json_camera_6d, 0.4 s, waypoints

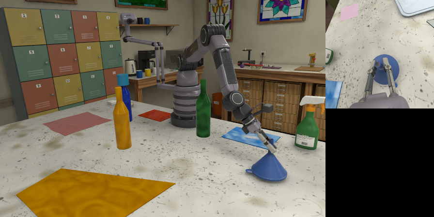R 368 129 796, 63 77 -9, -47 28 -84, 16. Camera 481, -5 -96 -29
{"arm": {"position": [0.368, 0.129, 0.796], "rotation": [0.621, -0.570, -0.539, -0.470, 0.280, -0.837], "gripper": 0.016}}

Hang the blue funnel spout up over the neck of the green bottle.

{"arm": {"position": [0.314, -0.018, 0.839], "rotation": [0.678, -0.617, -0.400, -0.266, 0.301, -0.916], "gripper": 0.011}}
